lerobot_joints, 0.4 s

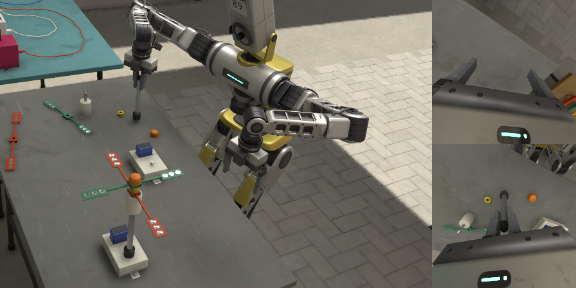R joints 127 81 -107 135 -73 99 -143, 287 -293 160, 0 0 -100, -31 95 0, 15. L joints 134 61 -123 108 -70 90 -139, 400 300 182, 0 0 -100, 0 100 0, 110. Torso joints 327. Base. Camera 1427 948 1177, -65 -48 -59, -67 72 15
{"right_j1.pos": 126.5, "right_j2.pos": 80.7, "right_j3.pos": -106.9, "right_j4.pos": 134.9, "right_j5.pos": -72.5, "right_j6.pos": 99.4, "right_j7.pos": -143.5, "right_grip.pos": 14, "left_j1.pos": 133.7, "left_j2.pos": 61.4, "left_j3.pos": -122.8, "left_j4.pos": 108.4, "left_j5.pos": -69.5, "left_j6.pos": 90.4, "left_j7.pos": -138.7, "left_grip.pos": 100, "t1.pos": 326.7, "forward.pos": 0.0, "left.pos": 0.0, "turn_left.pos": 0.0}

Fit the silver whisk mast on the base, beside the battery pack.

{"right_j1.pos": 131.0, "right_j2.pos": 64.6, "right_j3.pos": -106.2, "right_j4.pos": 126.5, "right_j5.pos": -63.7, "right_j6.pos": 97.0, "right_j7.pos": -141.9, "right_grip.pos": 1, "left_j1.pos": 133.6, "left_j2.pos": 61.5, "left_j3.pos": -122.8, "left_j4.pos": 108.4, "left_j5.pos": -69.5, "left_j6.pos": 90.4, "left_j7.pos": -138.8, "left_grip.pos": 100, "t1.pos": 327.0, "forward.pos": -0.2, "left.pos": 0.0, "turn_left.pos": 0.0}
